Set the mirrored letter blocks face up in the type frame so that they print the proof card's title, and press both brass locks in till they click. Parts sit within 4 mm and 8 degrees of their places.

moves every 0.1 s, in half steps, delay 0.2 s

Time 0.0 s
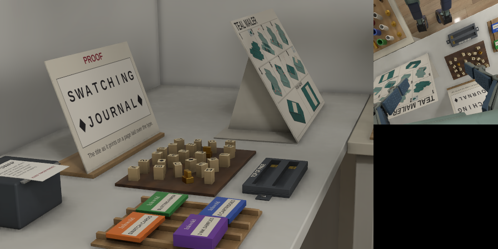C514 R546514568500600500449500414138e616431515

hold
R491508493500506500500
R476522481500516500500
R457542465500528500500
R442558454500538500500
R433566447500542500500
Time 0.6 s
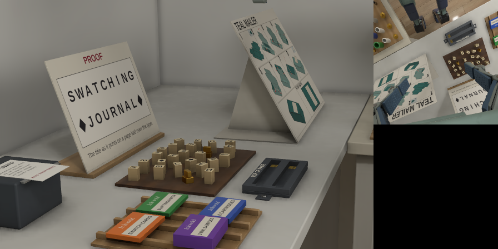C514 R543517566500600500442500418138e615431516

R429568444500546500500
R432566445500546500500
R433564447501544502500
R432566445501544502500
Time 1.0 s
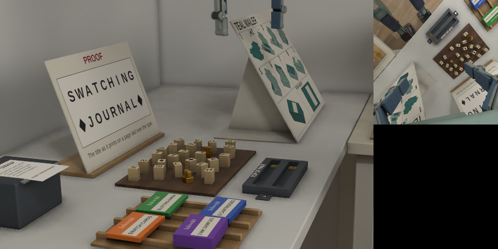C514 R528532554501600500419501442138e606434521

R430566445501546502500
R429568444499546503500
R431566447499544503500
R439558453501540502500
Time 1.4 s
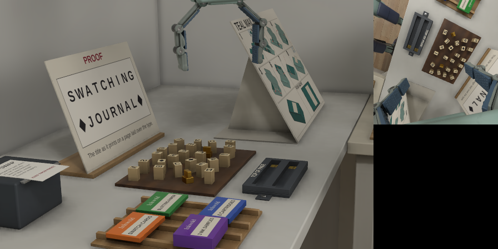C514 R512546542501600500404501473138e592439524

R454542464501530502500
R473524480501518504500
R491510493
R499500498
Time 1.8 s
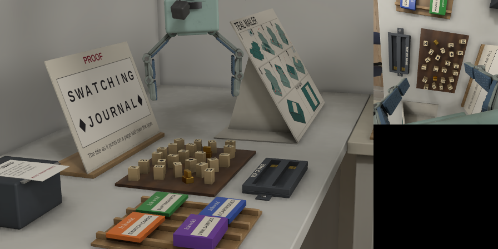C514 R501558533501600500400501500138e578446523

R500498500
R498500501498500501460
R494506507500502500460
R489514515500508500460
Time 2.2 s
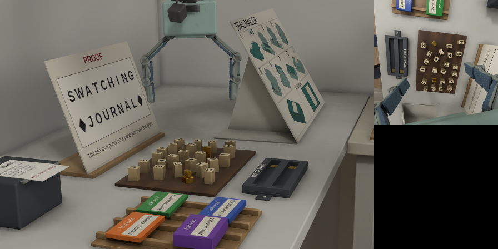C514 R500558532500600500400500501138e577446522

R480526527500514500460
R472536539500518500460
R467542543500522500460
R465544543501524502460
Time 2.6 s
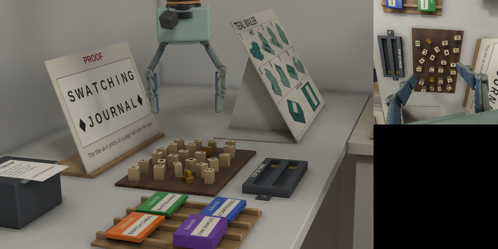C514 R497562537500600500400500509099e574449524

R465544543501524502460
R467542543501522502460
R471536537501518502474
R477528528501514502500
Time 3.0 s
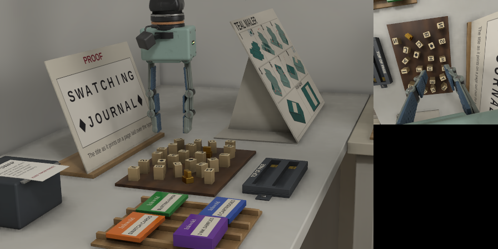C514 R489572546500600500403500526041e565458528

R487516518500510500500
R496506506
hold
hold
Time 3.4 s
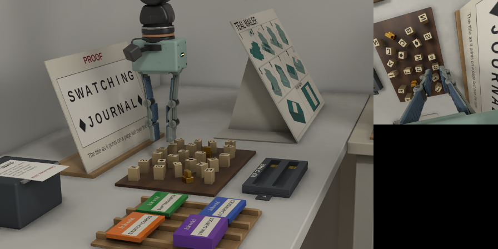C514 R485577552501600499406501535022e559465531

R500502500
R498510501
R498518501500498500500
R500522500
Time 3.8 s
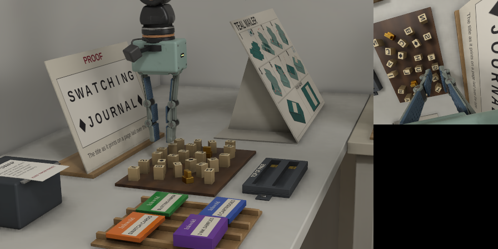C514 R485578552500600500406500535022e559465531

R500522500
R500516500
R500508500
hold
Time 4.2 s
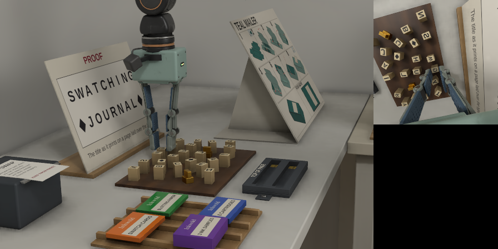C514 R485582552500600500406500534022e558467532

hold
R500500500500500500489
hold
hold
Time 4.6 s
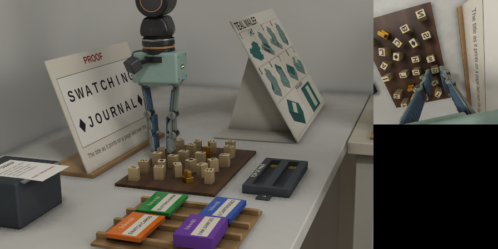C514 R485583552500600500406500534022e558467532

hold
R498498501
R498486501
R500474500
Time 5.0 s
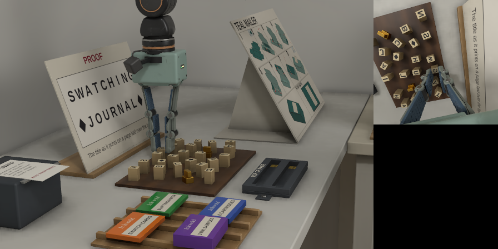C514 R485583552500600500406500534017e558467532

R502466499
R503464497
R517470483
R533480464
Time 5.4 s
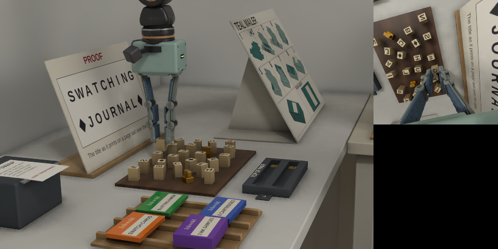C514 R485577552500600500406500534017e559465531

R555488443e540450476
R570492426500502500500e549444471
R578496419
R578498419499502498500
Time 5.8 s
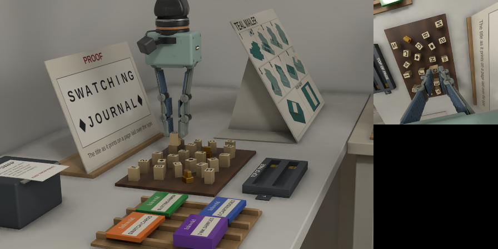C514 R494573542499600500406500535017e565457527

R576500419
R578502419499502498500
R577502421499502498500
R577504421499502498500
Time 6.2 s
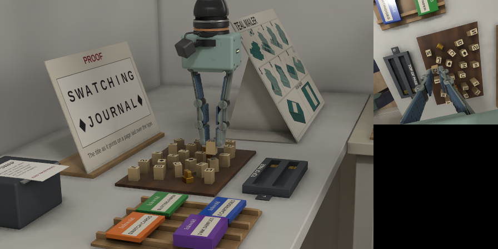C514 R511573524499600500407499536017e577446518

R561508436499502498500
R542510454
R523510476
R508506493
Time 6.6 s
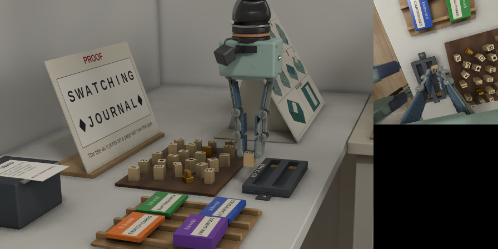C514 R526574508499600500407499537017e586440510

R501504497
hold
hold
hold
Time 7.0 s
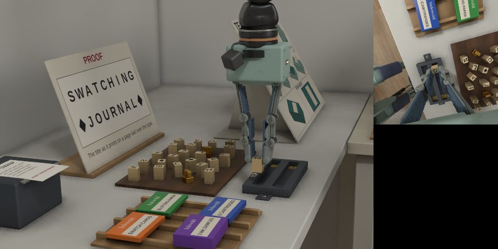C514 R528575506500600500407500537017e586439509

R501506502
R501514504
R501520502
R500522500
R500520500
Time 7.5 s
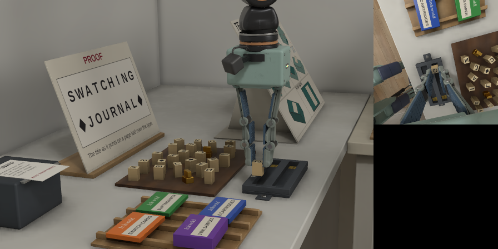C514 R528577506500600500407500537017e585440509

R499518498
R499514498
R499512498
R499508498
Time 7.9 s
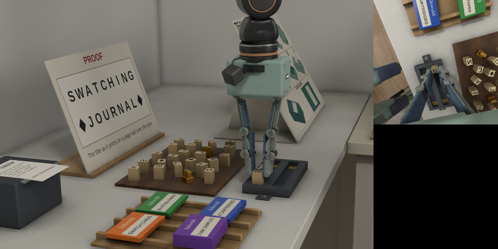C514 R528582506500600500407500537017e582442509

hold
hold
R498500501498502501510
R498500501498502501505
R500500500500500500500
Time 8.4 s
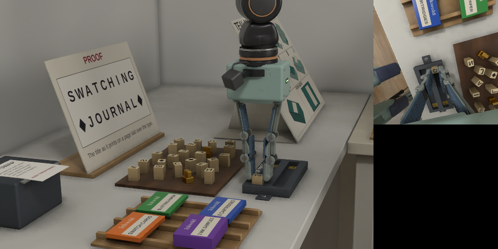C514 R528583506500600500407500537017e581442509

hold
R500490500
R500470500
R488460502
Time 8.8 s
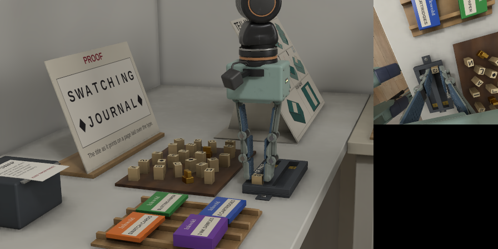C514 R528583506500600499407500538022e581442510

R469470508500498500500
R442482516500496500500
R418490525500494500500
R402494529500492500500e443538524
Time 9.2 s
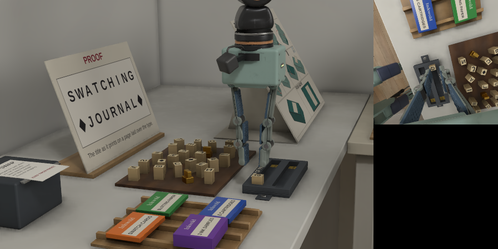C514 R525576507500600500407500537022e584441510

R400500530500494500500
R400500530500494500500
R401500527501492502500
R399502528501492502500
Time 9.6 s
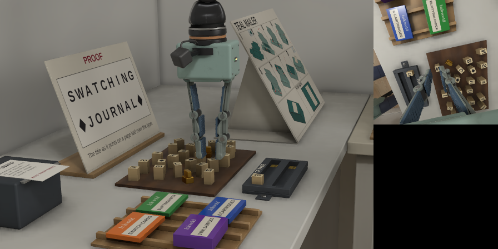C514 R505575513500600499406501533022e572448514

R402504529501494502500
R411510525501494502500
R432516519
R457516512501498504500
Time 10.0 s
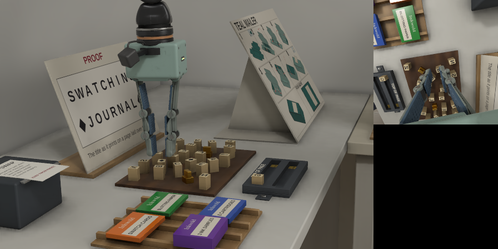C514 R483575519501600499404501528022e559461517

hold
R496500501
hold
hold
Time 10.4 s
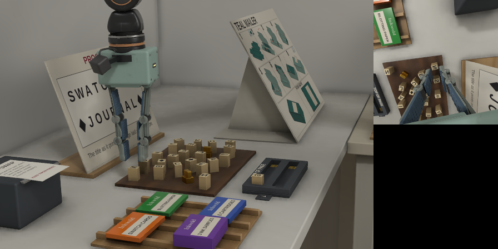C514 R473578522501600500403501525022e552470518

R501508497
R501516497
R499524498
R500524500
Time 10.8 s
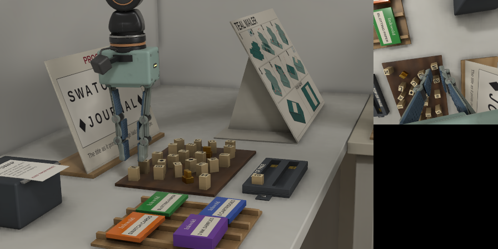C514 R473578522500600500403500526022e552470518

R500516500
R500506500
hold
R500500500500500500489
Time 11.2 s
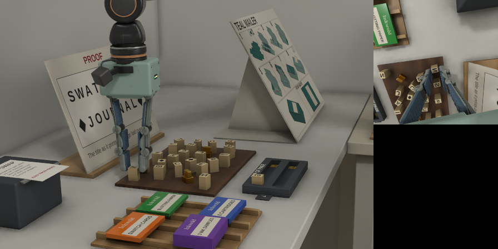C514 R473583522500600500403500526022e551472518

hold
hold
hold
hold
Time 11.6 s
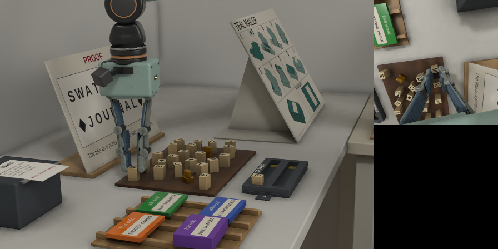C514 R473583522500600500403500526017e551472518

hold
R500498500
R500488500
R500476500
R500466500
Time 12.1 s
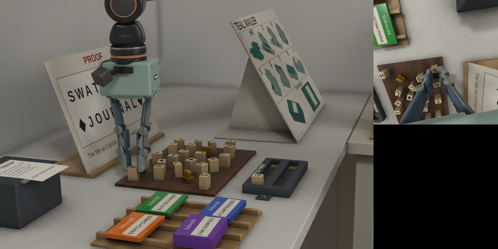C514 R473583522500600500403500526017e551472518

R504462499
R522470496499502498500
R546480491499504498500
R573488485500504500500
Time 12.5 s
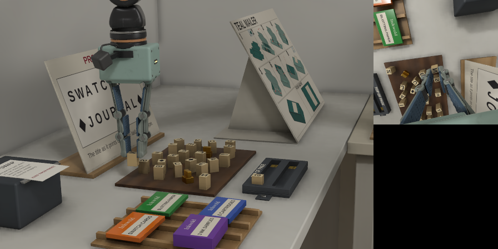C514 R474575522500600500403500526017e553469518

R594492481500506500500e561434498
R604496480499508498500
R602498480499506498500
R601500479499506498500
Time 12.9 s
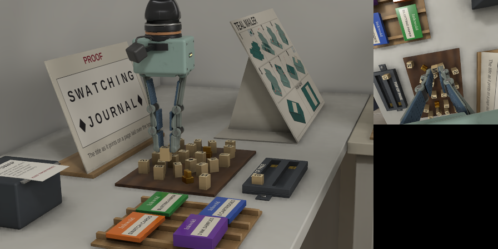C514 R491573518499600500405499530017e563456517

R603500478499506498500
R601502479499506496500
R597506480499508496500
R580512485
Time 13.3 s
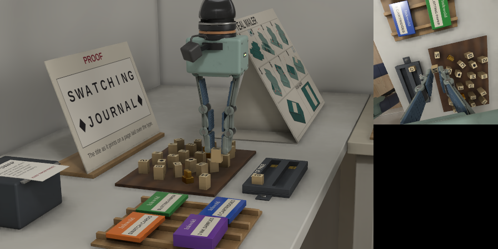C514 R514573513499600500406499534017e578445514

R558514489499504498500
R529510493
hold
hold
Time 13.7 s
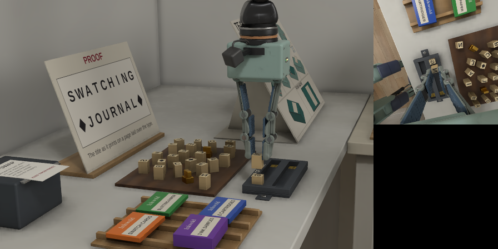C514 R529575510500600499407500538017e587439511

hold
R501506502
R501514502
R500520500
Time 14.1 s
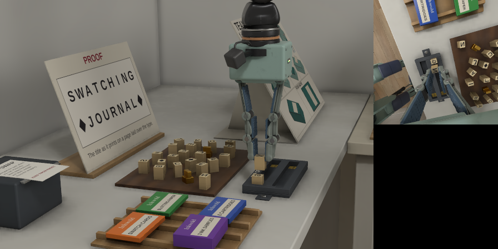C514 R529575509500600499407501538017e587439511

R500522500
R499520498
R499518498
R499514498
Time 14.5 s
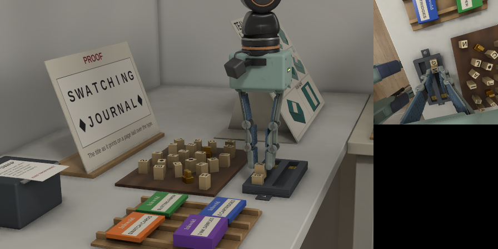C514 R529580510500600499407501538017e584441511

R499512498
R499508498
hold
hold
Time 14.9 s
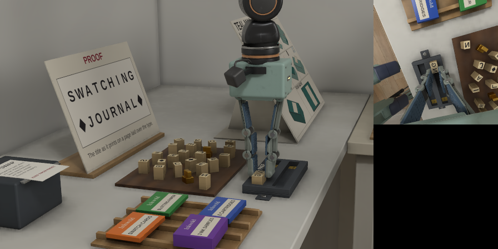C514 R529583509500600499407501538017e582442511

R500500500500500500510
R500500500500500500505
hold
hold
R500490500
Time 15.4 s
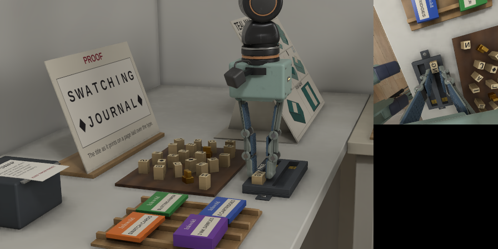C514 R529583509500600499407501538022e581442511

R500470500
R495458510
R487464527
R474478550
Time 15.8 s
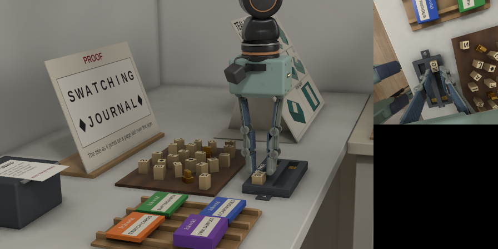C514 R529580509500600499407501538022e584441511

R465492571500498500500
R459500584
R456500587
R461506577e472522539
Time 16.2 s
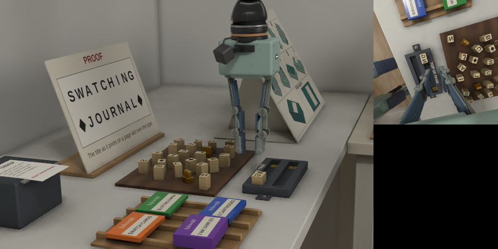C514 R524575519500600499407501537022e585441515

R472518560503498501500e472522534
R484520536
R492510514
hold
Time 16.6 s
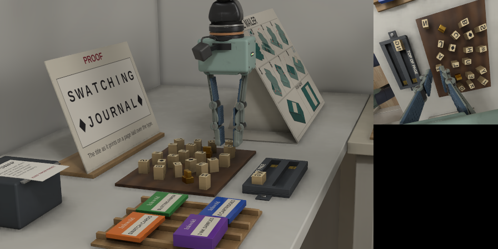C514 R517576536501600499407501537022e578446523

hold
R500500500
R500502500
R500508500
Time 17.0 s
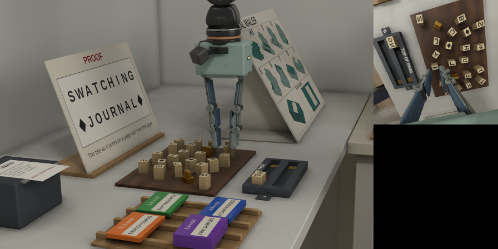C514 R516578538500600500407500536022e577446524

R500516500
R500522500
R500524500
R500516500
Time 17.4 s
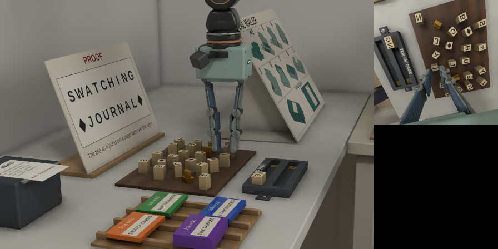C514 R515580538500600500407500536022e576447524

R500506500
hold
R500500500500502500489
hold
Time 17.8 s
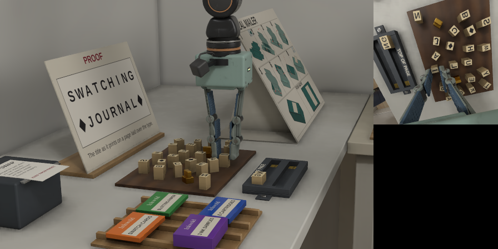C514 R516583538500600500407500536022e574449525

hold
hold
hold
hold
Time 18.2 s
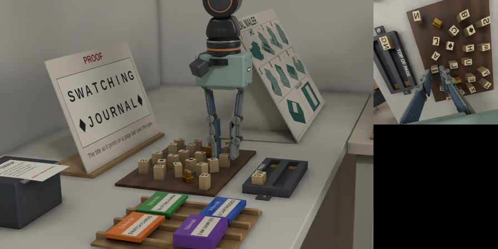C514 R515583538500600500407500537022e574449525

hold
hold
R500498500
R500488500
R500476500
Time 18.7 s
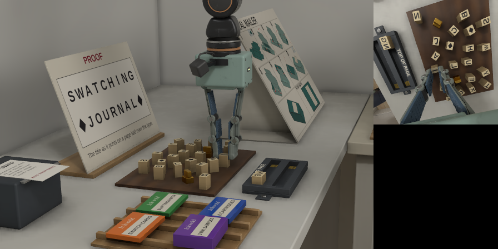C514 R515583538500600500407500537017e574449525

R500466500
R501462497
R511468483
R521476466
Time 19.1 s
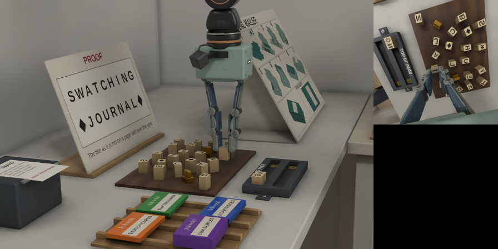C514 R515578538500600500407500537017e577447524

R533488447
R541496433
R544500425
R545502427497502499500
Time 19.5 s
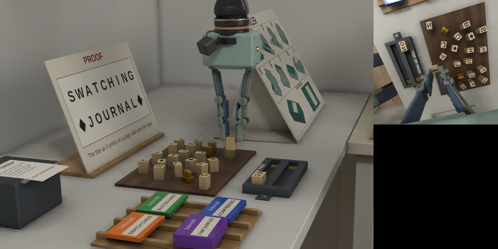C514 R520573531500600500407500537017e583442519

R539510440
R527516458
R511512479
R504506494
